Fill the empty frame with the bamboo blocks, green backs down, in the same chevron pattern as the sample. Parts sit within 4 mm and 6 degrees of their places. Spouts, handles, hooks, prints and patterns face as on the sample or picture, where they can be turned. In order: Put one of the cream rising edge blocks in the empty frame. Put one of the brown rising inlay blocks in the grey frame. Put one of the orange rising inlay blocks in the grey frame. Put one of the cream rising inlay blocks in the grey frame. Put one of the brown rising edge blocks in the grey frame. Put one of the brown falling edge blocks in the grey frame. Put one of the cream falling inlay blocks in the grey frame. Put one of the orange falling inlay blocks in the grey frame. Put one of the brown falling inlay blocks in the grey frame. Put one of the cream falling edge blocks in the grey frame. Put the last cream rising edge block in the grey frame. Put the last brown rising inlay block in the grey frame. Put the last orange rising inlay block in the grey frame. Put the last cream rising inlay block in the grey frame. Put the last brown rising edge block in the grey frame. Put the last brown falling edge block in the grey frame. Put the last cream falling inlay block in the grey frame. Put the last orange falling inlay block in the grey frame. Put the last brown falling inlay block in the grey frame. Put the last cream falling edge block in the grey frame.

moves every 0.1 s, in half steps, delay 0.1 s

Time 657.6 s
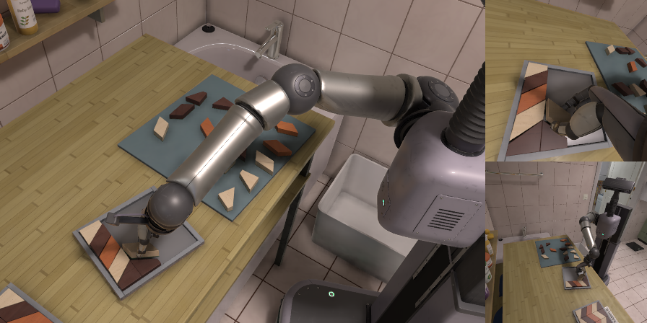C548 R464696366473590466488532594015t513520604i513556605m505537553r491536548e531625407

hold
R497502495
hold
hold
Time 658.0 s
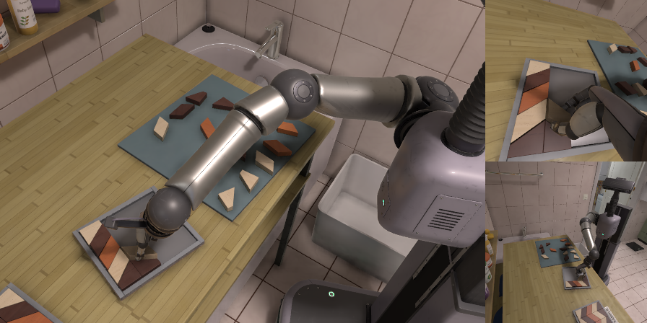C548 R463697366473590466488532594015t513520604i513556605m505537553r491536548e531626405

hold
Rt502509498i501491498r500501499
R501496498t500503499i500497499r500500499
R501496496t500499500i500501500r500499500
R501494496t500498500i500502500r500499501
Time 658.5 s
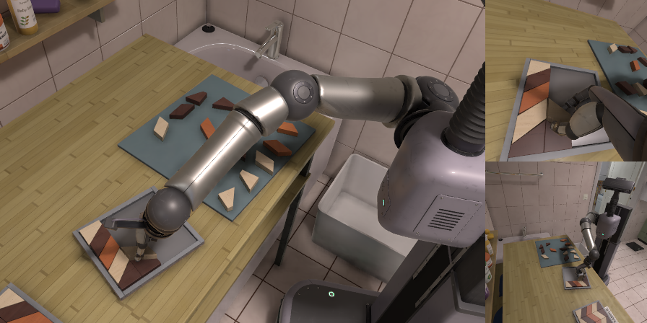C548 R463697365473590466488532594015t513519604i513557606m505537553r491536547e531627405

R503490499t500497500i501503500r500500501
R502482501t500496500i500504500
R503470505500498500500t500492500i500510500m500499504r500499503
R503460511503496499500t500494500m500499506r500499505
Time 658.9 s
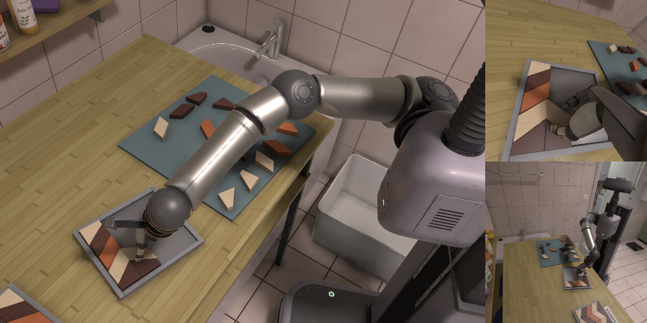C548 R463696365473590466488532594020t513516604i513560606m505537553r491535548e531626405

R507456523503486497500m500499506r500499505
R514458536506476494500m500500505r500499504
R518462556507464490500r500500503e506458571
R524470575511452487500e508460587
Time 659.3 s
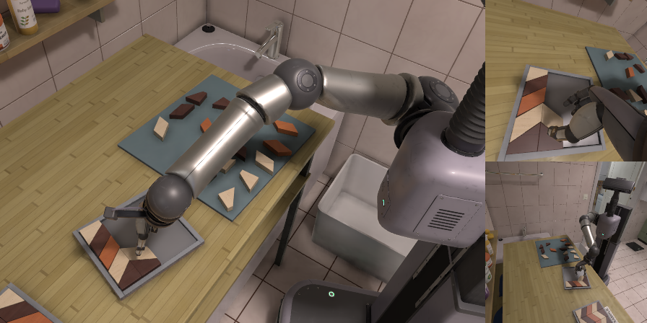C548 R464691368476591465484531594029t512511604i513569606m505536560r491534553e532621409

R529480593516440484500e514462601
R533488605519430485500m500500501e520462607
R535494612522424484500e526468609
R538496615523422486500
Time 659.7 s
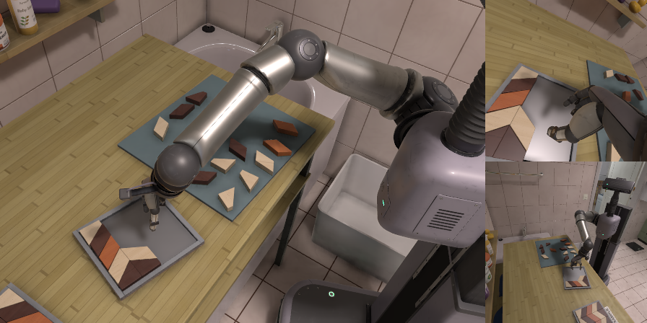C548 R468687381492594468460527588030t513510604i513569606m505536562r491534555e534615422

R538496615525422487500
R540498616526420492500
R540498616527420494500e550478598
R543498615528420497500e557482598
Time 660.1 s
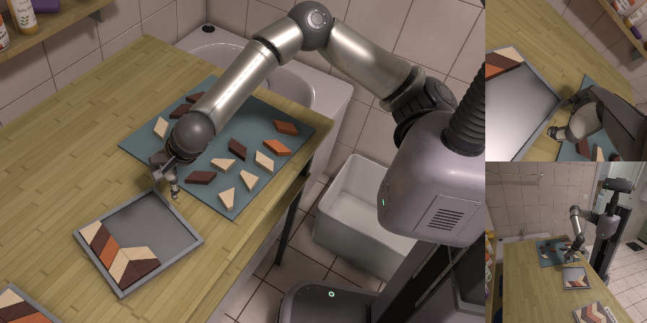C548 R474687399510598480429521568030t513510604i513569606m505536562r491534555e539610438

R543498615530422499500e563488598
R543498613529422501500
R545498613528422505500
R545500613527420507500
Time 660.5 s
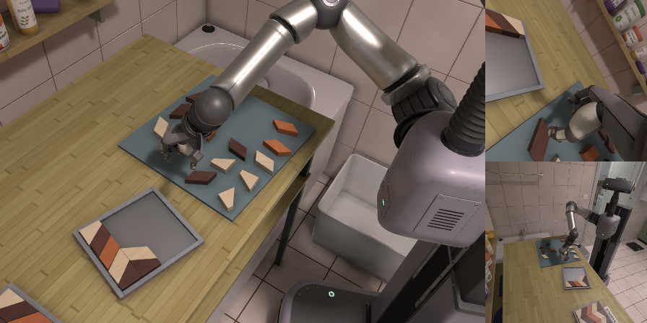C548 R480687417514599500408513536030t513510604i513569606m505536562r491534555e548608453

R547502614526420511500
R545506613525422512500e603524596
R543512606521426513500
R541520595518434514500
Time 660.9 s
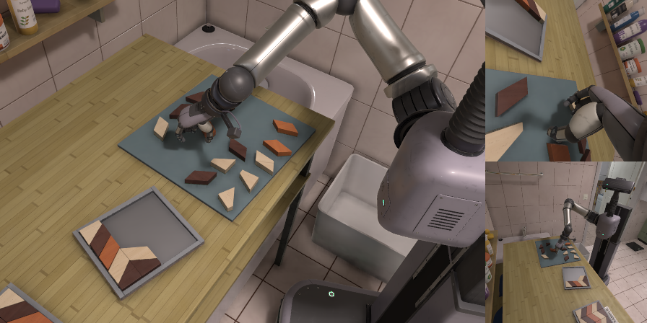C548 R487687438504598520401506491030t513510604i513569606m505536562r491534555e566609471

R533524580515444513500
R528528562513456511500
R519526544510468507500
R514524530506478506500
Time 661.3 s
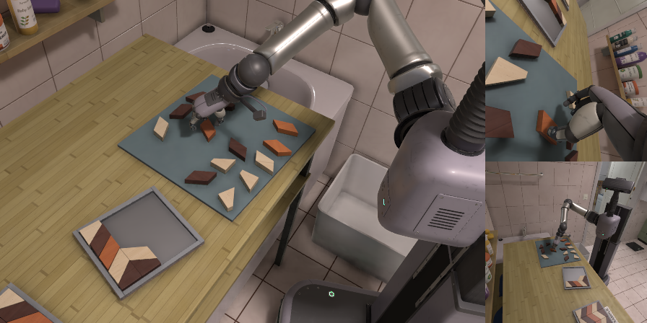C548 R491690450491596526406501465030t513510604i513569606m505536562r491534555e575614478

R507516517
hold
hold
hold
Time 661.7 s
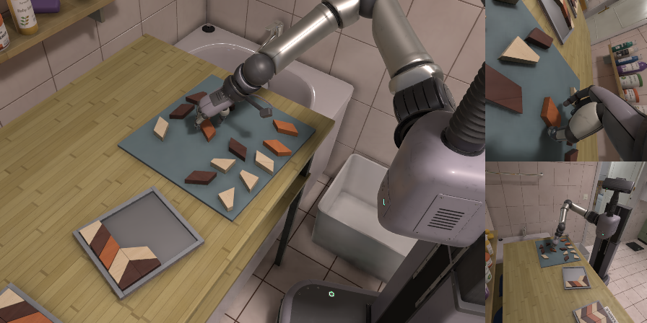C548 R493693454486595528410500457030t513510604i513569606m505536562r491534555e579616481

hold
R499510502501500498500t500505500i500495500
R497520503
R497524503t500505500i500495500
R497520501t500504500i500494500
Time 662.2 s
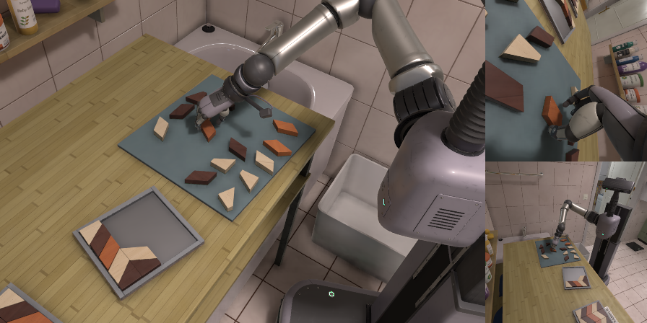C548 R492695454487595528410500456024t513514604i513565606m505536562r491534555e578617480

Rt500504500i500494500
Rt500504500i500494500
Rt500504500i500494500
R501498498t500504500i500494500
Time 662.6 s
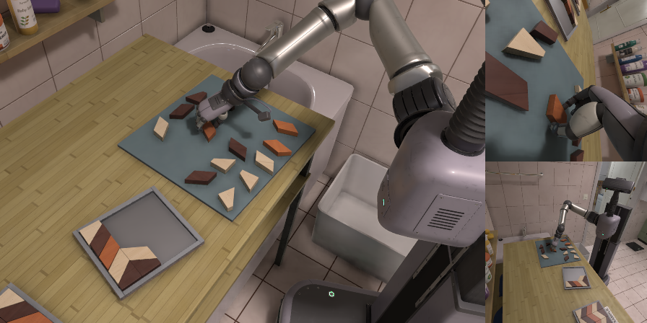C548 R492697455487595528410501456017t513518604i513559606m505536562r491534555e577618480

R501488498t500502500i500496499
R501478498t500506499i501493498m500500499r500500499
R498464493500498500500t501511497i502489496m500500497r500500498
R496456486499494502500t501512497
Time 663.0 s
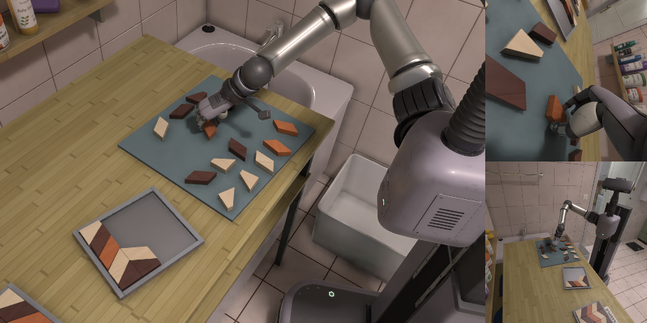C548 R492695454487595528410500456015t513519605i513556605m506536561r491534554e578617480

R489454469499486504500t501513497i501488497m500500497r500500498
R482458450496478505500m500500497r500500498
R470468423496466507500r500500498
R460478397493456508500m500500497r500500498e448482471
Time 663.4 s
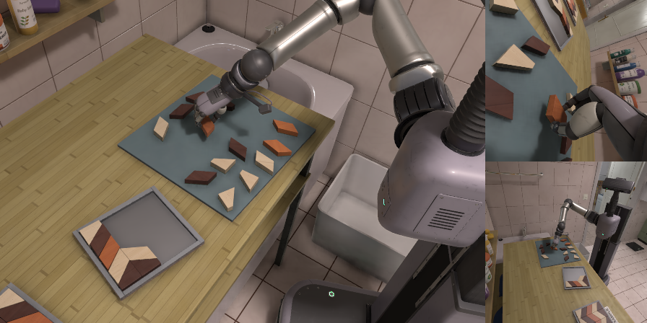C548 R490689449482595525415498448014t513519604i512556605m506536557r491534552e577613478

R451488373493446510500e430490463
R444494356490438511500m500500497r500500498e419516465
R438498346488432511500e414552472
R436498341486430512500m500501498r500501498e413588478
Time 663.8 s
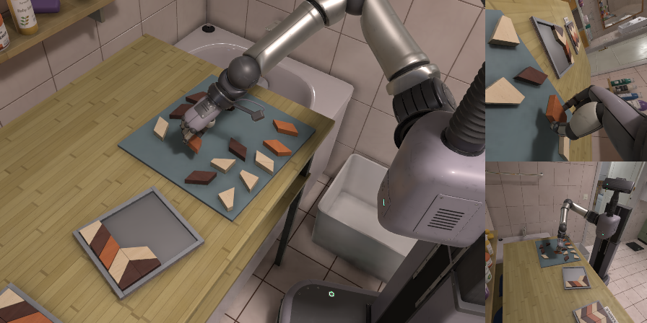C548 R483687431473595516431493428014t513519604i512556605m506536555r491534550e568611474

R435498338484428510500
R435498338482428509500
R435498338480428508500m500501499r500501498
R436498341479428506500
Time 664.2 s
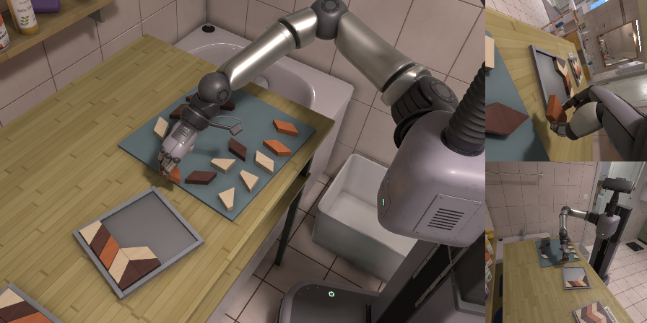C548 R471687404466594496466483407015t513519604i512556605m506538553r491535548e551629467

R439500350479434506500
R446504363482440505500
R453512384484450503500
R462520408489460503500
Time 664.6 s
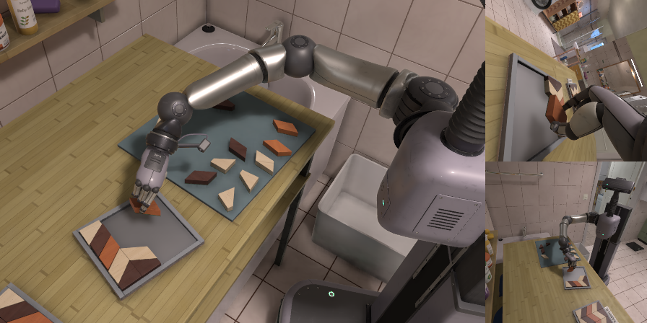C548 R462688382470592476498474403015t513519604i512556605m506538552r491536547e537643450

R475522435491470501500
R485522455496480501500
hold
R498506487499496502500
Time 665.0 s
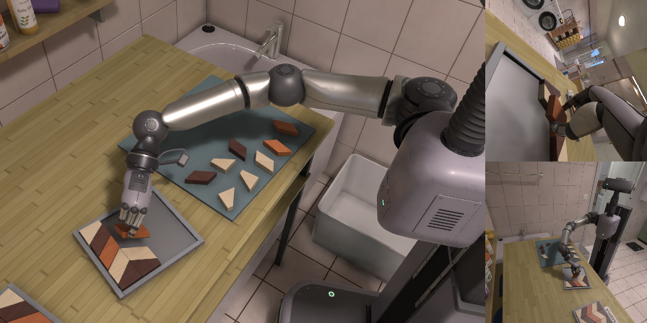C548 R458691373473591469511470405015t513519604i512556605m506538552r491536547e533647438

R499502496
hold
hold
hold
R501510498500498500500
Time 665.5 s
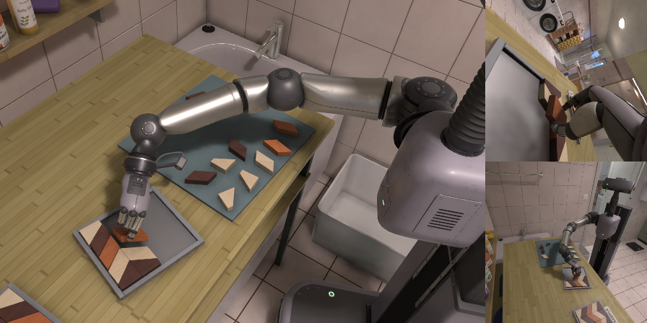C548 R458692372473591468512470405015t513519604i512556605m506538552r491536547e532648436

R501522496
R501528496
R501524496502498501500
R499516496
